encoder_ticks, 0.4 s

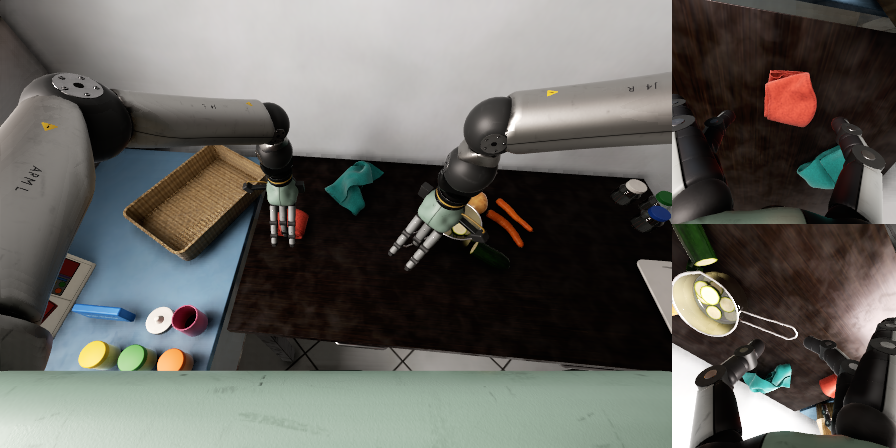R joints 105 42 -123 119 -63 -6 29, 471 -211 953, 10 0 -99, -69 72 -7, 45, tips 0 -32 145, 23 101 131, 0 31 146, -23 101 131. L joints 88 16 -121 71 -59 8 -34, 594 133 848, 0 1 -100, 100 -3 0, 115, tips 0 67 145, 23 -103 129, 0 -65 146, -23 -102 129. Torso joints 813. Base. Head 0 57. Camera 126 -1 1525, 54 0 -84, 0 -100 0
3248,2521,647,3400,1330,1975,2383,45,0,-32,145,23,101,131,0,31,146,-23,101,131,3050,2225,666,2858,1376,2135,1667,115,0,67,145,23,-103,129,0,-65,146,-23,-102,129,813,0,0,2048,2048,2699

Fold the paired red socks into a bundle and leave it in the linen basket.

3248,2521,647,3399,1330,1976,2382,46,0,-32,145,23,104,128,0,31,146,-23,104,128,3030,2200,640,2814,1406,2148,1665,115,0,67,145,23,-102,129,0,-66,147,-23,-103,129,812,0,0,2048,2048,2699
